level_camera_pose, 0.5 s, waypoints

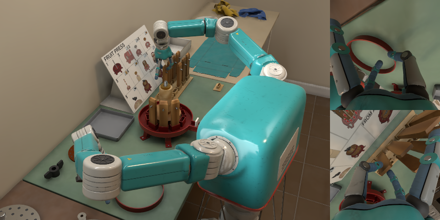R 0 829 1504, 8 98 19, 91 0 -41, 17, tips 0 -15 123, 96 0 109, 0 15 123, -96 0 108. L -181 927 847, 34 94 -1, -94 34 1, 20, tips 0 17 123, 96 0 108, 0 -16 123, -93 0 111. Base. Camera 1760, 0 59 81, 100 0 0
R500707626508598519591500459017t500500500i500500500m500500500r500500500 L455732462534594499406534501020t500500500i500500500m500500500r500500500 B500500500

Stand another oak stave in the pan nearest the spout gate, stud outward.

R500708626508598518592500460000t500514493i498500501m500479487r502500501 Lr496500497
